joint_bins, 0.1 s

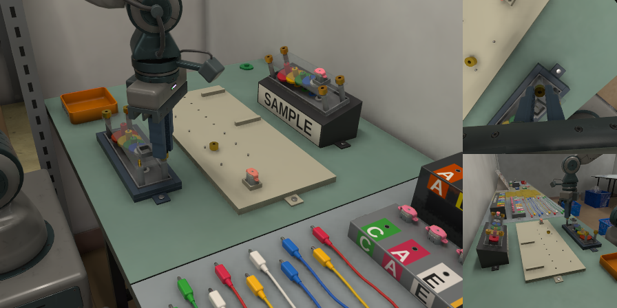R joints -5 -13 -21 132 -5 60 -148, 323 -95 896, 0 0 -100, -72 -70 0, 15. Torso joints 333. Camera 112 -695 1275, 41 74 -53, 88 -48 1

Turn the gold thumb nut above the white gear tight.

134 128 133 128 130 128 166 21 128
